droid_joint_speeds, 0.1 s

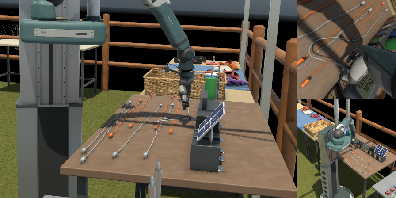R joints -98 76 69 28 -64, 3 568 78, 56 -10 -82, -77 32 -56, 11, tips 18 29 106, 18 65 108, 6 44 71. Torso joints 878. Base. Camera 1726 -29 498, -95 24 -21, 23 97 4

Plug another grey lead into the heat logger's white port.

[0.37, -0.49, 1.11, -0.92, 0.44, 0.88, 0.000, 0.000, 0.000, 0.000, 0.000, 0.000, 0.000, 0.000, 0.009, 0.000, 0.000, 0.000, 0.00]
